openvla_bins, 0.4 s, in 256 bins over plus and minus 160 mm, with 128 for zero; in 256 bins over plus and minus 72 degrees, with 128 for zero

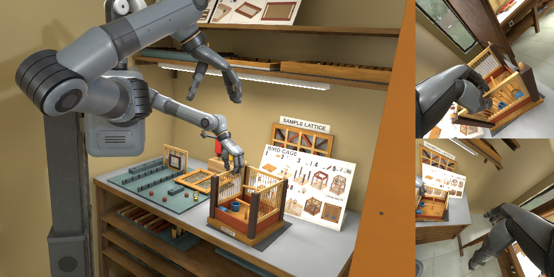R 13 -111 881, -6 96 29, 98 -1 22, 96, tips 17 -13 122, 29 106 123, 6 107 125, -18 107 121. L 103 138 1440, 0 97 24, -72 -17 67, 17, tips 17 -30 124, 25 -64 125, 6 -63 125, -13 -40 67. Camera 1588, 6 -96 -29

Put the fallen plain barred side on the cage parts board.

128 128 128 128 128 128 255 128 128 128 128 128 128 128 128 128 128 128 128 128 128 128 128 128 128 19 127 123 128 127 133 128 128 133 128 128 128 128
